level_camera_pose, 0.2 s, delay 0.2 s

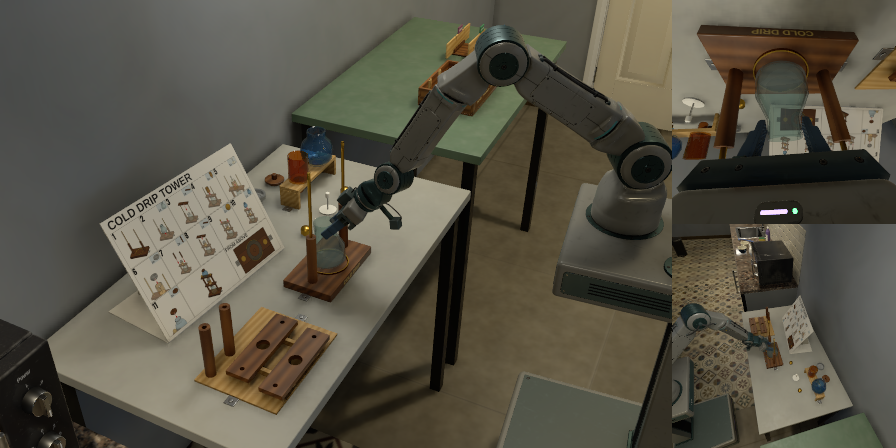R -23 1037 1504, -63 74 22, -34 -1 -94, 50. Base. Camera 1167, -1 56 83, 100 1 0
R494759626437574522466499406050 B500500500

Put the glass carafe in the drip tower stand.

R495760625435573523466498406045
